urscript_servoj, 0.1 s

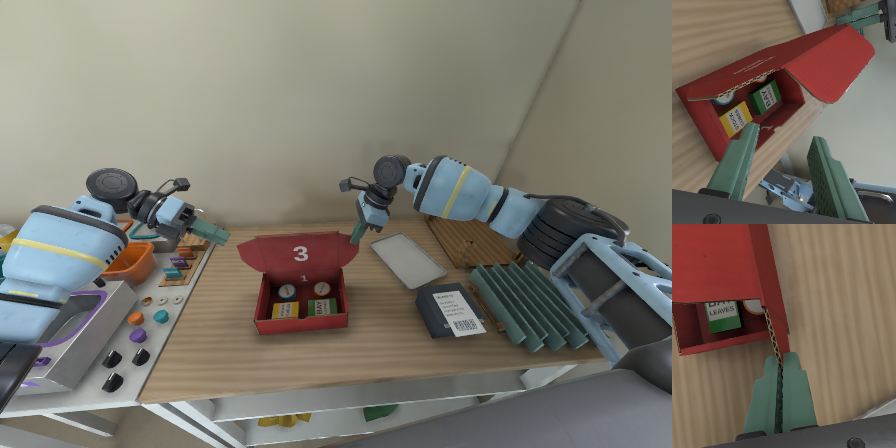R joints 92 35 -80 79 98 -78 -42, 548 -155 1045, 3 37 -93, 100 -9 0, 2. L joints 71 30 -37 69 104 -96 -6, 539 166 1109, -14 -79 -59, -57 -43 70, 40. Torso joints 511. Base. Camera 106 -17 1449, 78 -15 -61, -19 -98 0
servoj([1.5975, 0.6163, -1.3993, 1.3823, 1.7050, -1.3604, -0.7408]) # right
rq_move(251) # right
servoj([1.2397, 0.5255, -0.6450, 1.1963, 1.8132, -1.6744, -0.1057]) # left
rq_move(162) # left
set_torso([0.511])
set_base([0.000, 0.000, 0.0000])

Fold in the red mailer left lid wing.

servoj([1.5966, 0.6174, -1.3986, 1.3825, 1.7054, -1.3594, -0.7421]) # right
rq_move(255) # right
servoj([1.3403, 0.4719, -0.7147, 1.1038, 1.7198, -1.7662, -0.3579]) # left
set_base([0.000, 0.000, 0.0001])
